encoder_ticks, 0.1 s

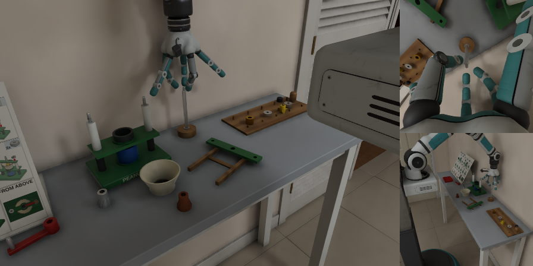R joints -8 50 85 0 45 7, 667 82 1016, 0 0 -100, 100 2 0, 31, tips 0 -24 147, 113 -37 129, 14 19 147, -14 18 147, -113 -37 129. Torso joints 863. Base. Camera -6 458 1288, 74 -46 -49, -55 -83 -4
1962,2620,3010,2047,2562,2123,31,0,-24,147,113,-37,129,14,19,147,-14,18,147,-113,-37,129,863,0,0,2048

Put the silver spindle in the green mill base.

1961,2671,2993,2047,2527,2123,31,0,-24,147,113,-37,129,15,19,147,-14,19,147,-112,-37,130,863,0,0,2048
